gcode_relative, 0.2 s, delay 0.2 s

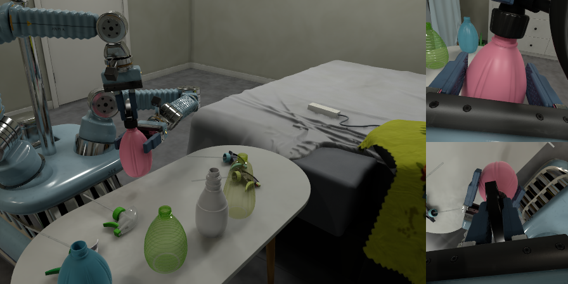R 449 -17 230, 10 5 -99, -69 -72 -11, 21. L 460 -23 142, 24 -97 -1, -97 -24 -10, 82. Camera 1084 -585 571, -48 75 -45, 83 56 4

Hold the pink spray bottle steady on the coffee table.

T1 G91 G1 X0.3 Y-0.7 Z-0.1 A2.0 B1.5 C-23.9 S0.0
T2 G91 G1 X0.0 Y0.0 Z0.0 A0.0 B0.0 C0.0 S76.8
